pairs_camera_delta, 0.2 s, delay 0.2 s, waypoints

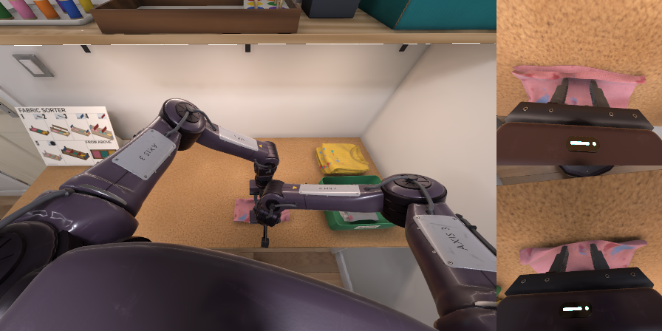R 60 229 706, 0 39 92, -100 1 -1, 42. L 61 162 753, 0 75 66, 100 -1 1, 41. Base. Camera 728, 0 -59 -81

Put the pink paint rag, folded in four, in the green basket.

R: position x=+0 y=+3 z=+6 rotation rx=+0.0 ry=+0.1 rz=+0.2 | L: position x=+0 y=+5 z=+6 rotation rx=+0.1 ry=+0.0 rz=+0.0 grip=+1 | base forward=+0 left=+0 turn_left=+0.0
